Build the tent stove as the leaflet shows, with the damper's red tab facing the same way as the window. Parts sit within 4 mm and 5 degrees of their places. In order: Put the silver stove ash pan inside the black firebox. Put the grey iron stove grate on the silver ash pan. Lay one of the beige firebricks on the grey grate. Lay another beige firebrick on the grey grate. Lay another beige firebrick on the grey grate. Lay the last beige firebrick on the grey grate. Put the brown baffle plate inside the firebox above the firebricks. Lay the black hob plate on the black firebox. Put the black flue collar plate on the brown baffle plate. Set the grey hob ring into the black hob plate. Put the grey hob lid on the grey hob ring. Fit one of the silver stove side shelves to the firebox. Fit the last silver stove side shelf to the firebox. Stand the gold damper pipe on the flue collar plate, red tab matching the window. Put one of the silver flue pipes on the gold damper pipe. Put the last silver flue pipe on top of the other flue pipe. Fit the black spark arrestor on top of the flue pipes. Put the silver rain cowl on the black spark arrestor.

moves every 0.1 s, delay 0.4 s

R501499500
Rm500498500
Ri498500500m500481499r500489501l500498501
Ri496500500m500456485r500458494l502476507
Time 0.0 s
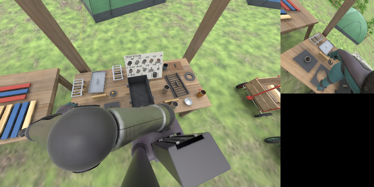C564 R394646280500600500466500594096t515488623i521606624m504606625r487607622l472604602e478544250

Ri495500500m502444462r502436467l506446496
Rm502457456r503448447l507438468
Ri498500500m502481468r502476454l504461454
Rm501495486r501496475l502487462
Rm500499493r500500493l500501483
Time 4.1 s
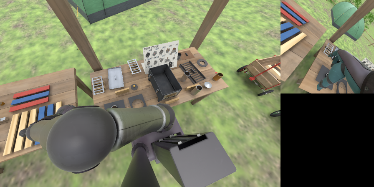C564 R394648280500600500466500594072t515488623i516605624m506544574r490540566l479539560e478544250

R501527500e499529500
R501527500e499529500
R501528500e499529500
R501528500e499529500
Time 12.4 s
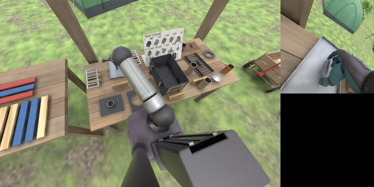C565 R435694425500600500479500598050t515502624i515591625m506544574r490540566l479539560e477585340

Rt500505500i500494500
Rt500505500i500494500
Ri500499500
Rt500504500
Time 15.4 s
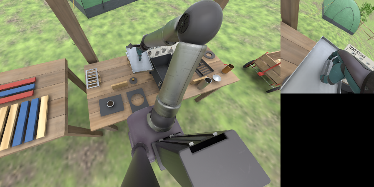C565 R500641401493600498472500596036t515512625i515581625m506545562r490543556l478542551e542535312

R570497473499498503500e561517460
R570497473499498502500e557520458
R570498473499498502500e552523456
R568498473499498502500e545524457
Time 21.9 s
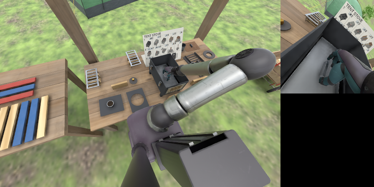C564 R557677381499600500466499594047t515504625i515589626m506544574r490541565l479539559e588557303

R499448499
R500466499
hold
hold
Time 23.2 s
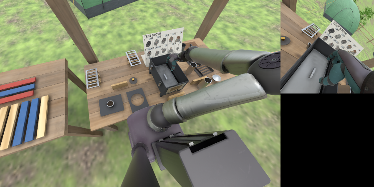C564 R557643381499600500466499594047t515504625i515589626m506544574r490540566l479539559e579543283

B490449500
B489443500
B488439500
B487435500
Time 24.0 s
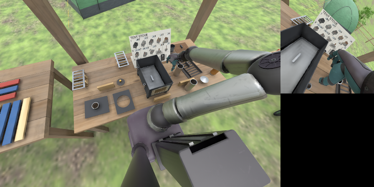C564 R557643381499600500466499594047t515504625i515589626m506544574r490540566l479539559e579543283

B487436500
B488440500
B489445500
B491452500
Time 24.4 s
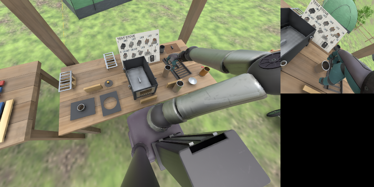C564 R557644381499600500466499594047t515504625i515589626m506544574r490540566l479539559e579543283

B492459500
B494467500
B495476500
B497485500
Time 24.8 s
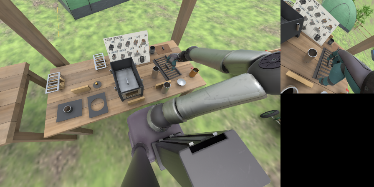C564 R557644381499600500466499594047t515504625i515589626m506544574r490540566l479539559e579543283

hold
hold
hold
R498510512500499500500t500496500i500504500 B500499500
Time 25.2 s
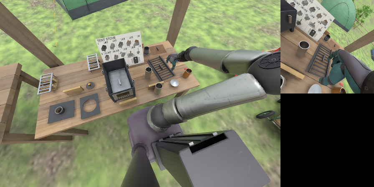C564 R556644381499600500466499594047t515504625i515589626m506544574r490540566l479539559e578543283

R498521525500498500500
R495533541500497500500t500496500i500504500
R493541550500496500500
R492545554500496499500
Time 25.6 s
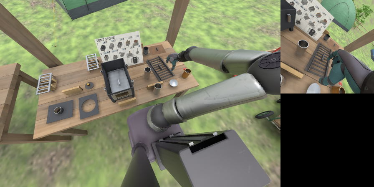C564 R557643381499600500466499594047t515504625i515589626m506544574r490540566l479539559e579543283

R492547556500496499500
R492547557500496499500
R492547556500496499500
R493543550501496499500
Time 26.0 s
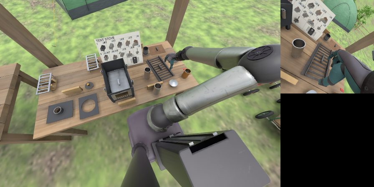C564 R556652392499600500464500593054t515500625i515594626m506544574r490540566l479539559e582549297

R494536542501497499500
R496523528501498499500
hold
hold
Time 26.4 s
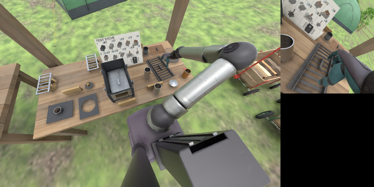C565 R553669412499600499459501591054t515500625i515594626m506544574r490540566l479539559e584567321

R500500500
hold
hold
R498508502
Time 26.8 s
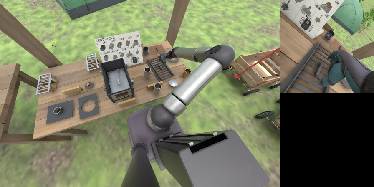C565 R551677421500600499456501590054t515500625i515594626m506544574r490540566l479539559e583573328

R497517504
R496528505
R496532504
R498532502
R499529500
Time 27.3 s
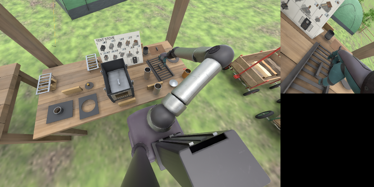C565 R551678421500600500456500590054t515500625i515594626m506544574r490540566l479539559e583574328

R499523500501500500500
R499518499
R500511499
hold
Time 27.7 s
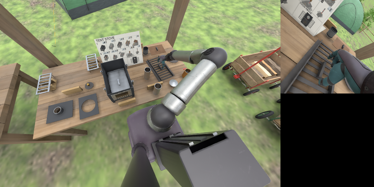C565 R550687423500600499456501590054t515500625i515594626m506544574r490540566l479539559e583581332

hold
hold
hold
Rt500504500i500496500
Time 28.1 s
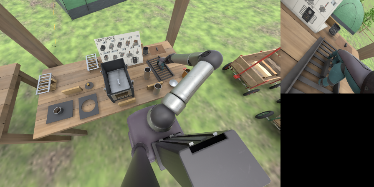C565 R550694423500600500456500590054t515500625i515594626m506544574r490540566l479539559e583586334

hold
Ri500496500
Rt500503500i500496500
Rt500503500i500496500
Rt500503500i500496500
Rt500503500i500496500
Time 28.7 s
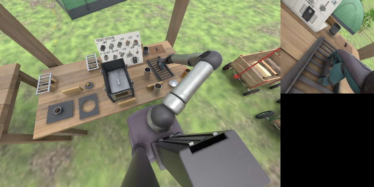C565 R550695423500600500456500590048t515504625i515590626m506544574r490540566l479539559e583586334

Rt500503500i500496500
Rt500503500i500501500
Rt500511500i501489500m500500499r500500499l500500499
Rt501525498i502475497m500500497r500500497l500500498
Rt502536493i503463492l501500497
Ri503465492m500500497r500500497
R500498499t503536492i504464491m500500497r500500497l501501497
R500491499m500500497
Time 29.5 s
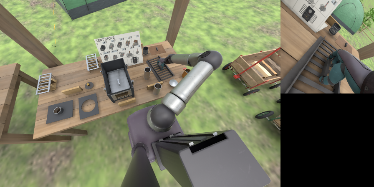C565 R550695423500600500456500590041t515508625i515585626m506544574r490540565l479539559e583586334

R499481499m500500497r500500497l500500498
R497464499m500500497r500500497l500500498
R496445499
R493427497m500500497r500501498l500501498
R491422495500500501500
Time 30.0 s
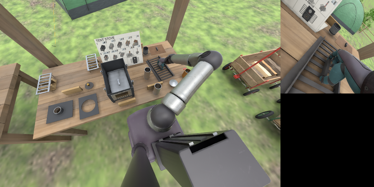C565 R550694423500600500456500590039t516509625i516584626m506544569r490540561l479540555e583586334

R486422492500501501500m500500497r500501499
R479428488e486457476
R468438482500501502500m500501498r499501499l500501499e481458478
R455453475500501503500
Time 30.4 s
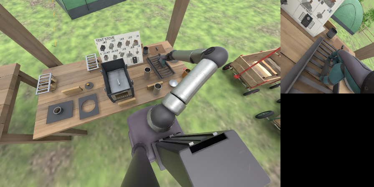C565 R549682422500600500456500590040t516509625i516583626m506544566r490540558l479540553e582576330

R446465469500501503500
R440473466500501503500r500501499l500501499
R439476465500502503500
R439477465499502503500
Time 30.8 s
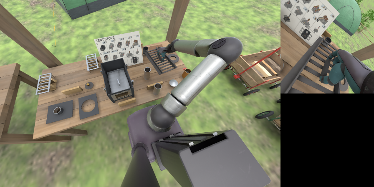C565 R543659419499600500457499590040t516509625i516583626m506544563r490541557l479541552e577561322

R439478465499502504500
R439478465
R438478464500502504500
R438479464
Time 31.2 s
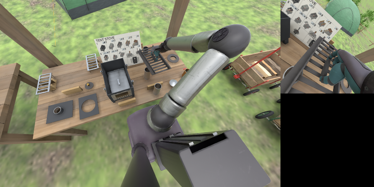C565 R526650409496600500459498591040t516509625i516583626m506545562r490542556l478542551e567548317

R438480464500502504500
R438482465
R438483465500502504500
R438484464500502504500
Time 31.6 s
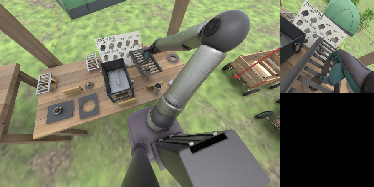C565 R506645398492600500460497592040t515509625i516583626m506545562r490542556l478542551e553538311

R439484464500502504500
R439484465500501504500
R440485466500501503500e461495475
R440486466500501503500e465497477
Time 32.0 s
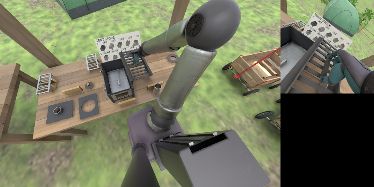C565 R486640386489599500462496593040t515509625i516583626m506545562r490542556l478542551e537531304

R445490468500501503500t504536492r500501500e469500482
R454495473500501503500e470501485
R468499480e475502490
R482500488500501502500e484502495
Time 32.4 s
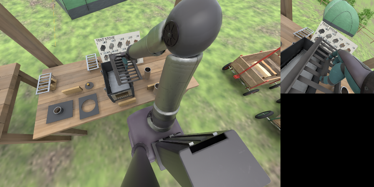C565 R466636375485599500464495593040t515509625i516583626m506545562r490542556l478542551e523528296

Re493502497
Re499501500
Re501501501
hold
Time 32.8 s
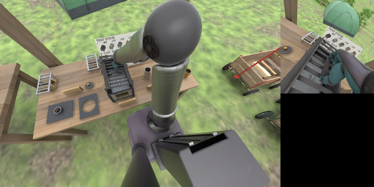C564 R451636366483598500465494594040t516509625i516583626m506545562r490543556l478542551e513527290

hold
hold
hold
hold
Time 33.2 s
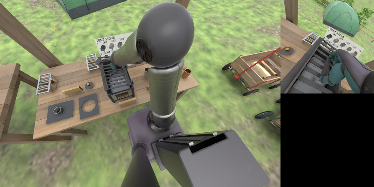C565 R449636365482598500466494594040t516509625i516583626m506545562r490543556l478542551e511528289

hold
R502496498
hold
hold
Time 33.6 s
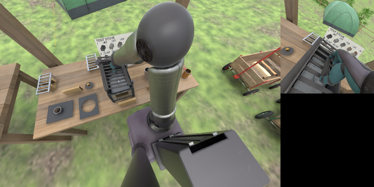C565 R449636365482598500466494594040t516509625i516583626m506545562r490543556l478542551e511528289

hold
R503499499501500503500
R504501499501500506500
R504505498501500506500
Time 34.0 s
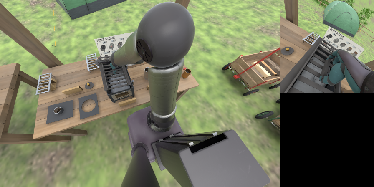C565 R449636365482598500466494594040t516509625i516583626m506545562r490543556l478542551e511528289

R503507498
R501508498
R502508499
R506508498
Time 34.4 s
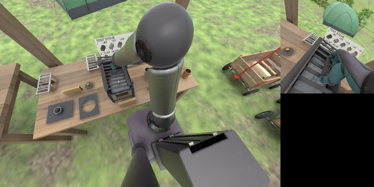C565 R449637365478598501466492594040t516509625i516583626m506545562r490543556l478542551e510528289

R511508498500500500500
R508513498500500495500
R503518498500500490500
R497524499499500486500
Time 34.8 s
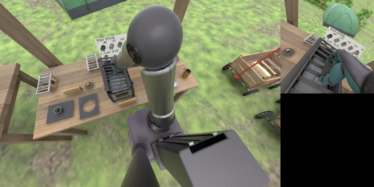C565 R449641365476597501466491594040t516509625i516583626m506545562r490543556l478542551e506529289

R495524499499500485500
R497517500500500489500
hold
hold
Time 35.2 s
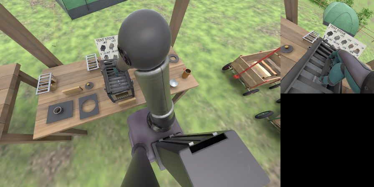C565 R451646365480598501466493594040t516509625i516583626m506545562r490543556l478542551e501530289

hold
hold
hold
R501505499500500499500
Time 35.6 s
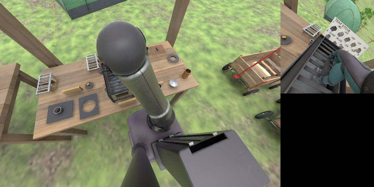C565 R451654365494600500465498594040t516509625i516583626m506545562r490543556l478542551e491534289

R501515499500501498500
R500526498500501497500
R500531499500501497500
R500530499501500497500e460529498
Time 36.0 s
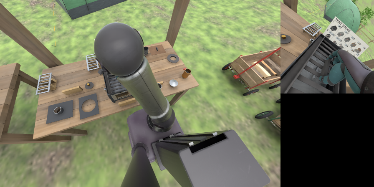C565 R451654365494600501465498594040t516509625i516583626m506545562r490543556l478542551e490535289

R501525499e465528497
R501518499e474522497
R501515499500500499500t502528496i501472495e482515500
R501509499t501510500i500490500e491508502
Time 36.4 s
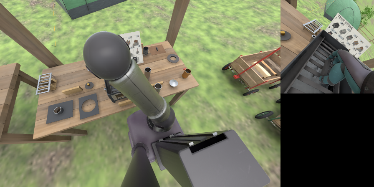C565 R450662364497600500466499594040t517509625i516583626m506545562r490543556l478542551e481540289

Rt500499500i500501500
Rt500497500i501503500
Rt500496500i501505500
R502500499t499491499i500510499m500499505r500498504l500498503
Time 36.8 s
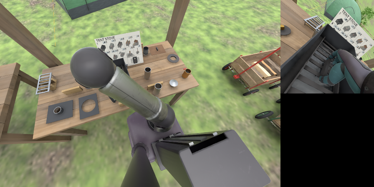C564 R450670364499600501466499594040t517509625i516583626m506545562r490543556l478542551e471547288

Rt499493500i499508500m500498507r500499503
Rt499497500i499503500m500499509r500498507l501498506
Rt499501500m500500506l501499503
Rm500500505r500500504
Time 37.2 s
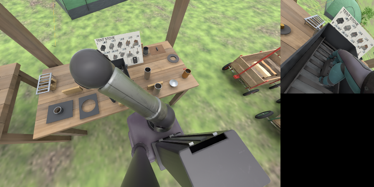C564 R450671365500600501466499594046t516505625i516587626m506545562r490543556l478542551e470548288

Rm500500503r500500502l500500502
Rr500500502
R501496499
R501484499r500500502l500500502
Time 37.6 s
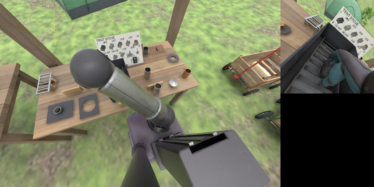C564 R450671365500600501466499594054t515500625i515593626m506543571r490541562l478540556e470548289

R501468500
R501450500
R501438500l501500501
R501437500
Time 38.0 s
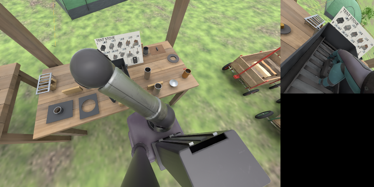C564 R450670364500600501466499594052t515501624i515593626m506543574r490541565l478539558e471547288

R501445500
R501463499
hold
hold
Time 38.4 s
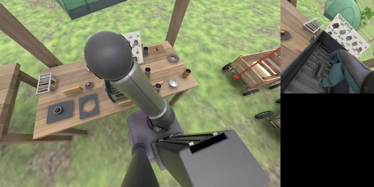C564 R450653365500600501466499594052t515501624i515593626m506543574r490541566l479539560e489535288

hold
hold
hold
hold
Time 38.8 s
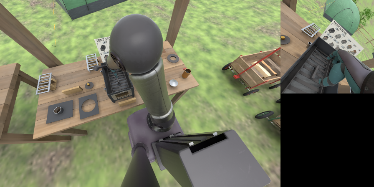C564 R450644365500600501466499594052t515501624i515593626m506543574r490541566l479539560e498531288

R502499500
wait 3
R501499500
Rt500499500i501502500m500500504
Rt500495500i503506500m499505523
Rt500490499i506511499m499529544
Rt500489499i507510499m500552545
Rt500492499i506507499m501556528
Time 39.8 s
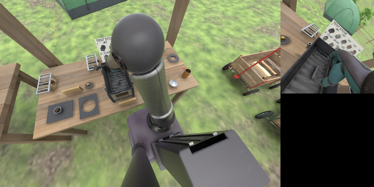C564 R450644365500600501466499594052t515501624i515593626m506543574r490541566l479539560e499530288

Rm501539508
Ri501501500
hold
B500501500
